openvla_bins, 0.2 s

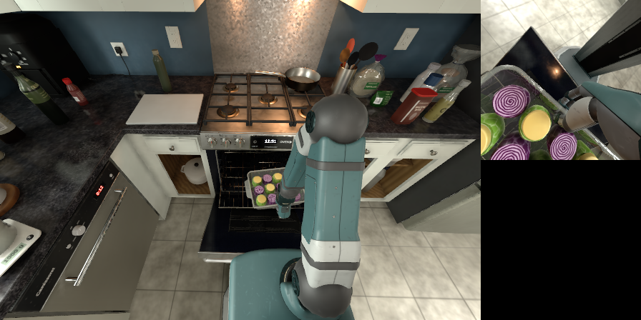R 186 213 847, -8 0 100, 10 99 1, 2, tips 16 48 121, 24 65 125, 7 65 124. Base. Head 0 50. Camera 1539, 0 -64 -77

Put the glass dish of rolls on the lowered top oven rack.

129 146 151 128 128 128 0 128 128 128 128 128 128 128 128 128 128 128 128 128 128
